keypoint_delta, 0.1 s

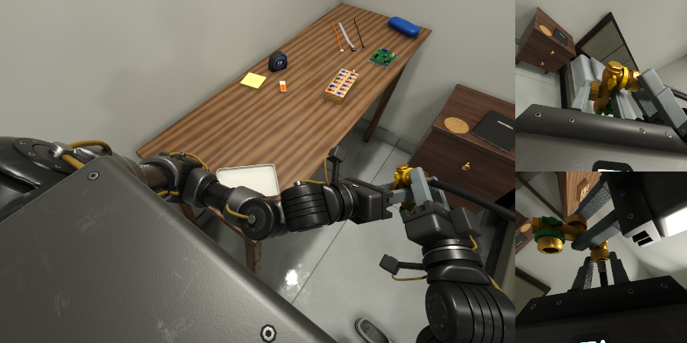R 286 385 261, 11 3 99, -84 -52 11, 30. L 280 443 279, 96 13 26, 28 -64 -71, 36. Camera 645, 0 81 59, 100 0 0

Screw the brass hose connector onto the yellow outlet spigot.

R499500500474484503526516497 L501499500489523526509477475
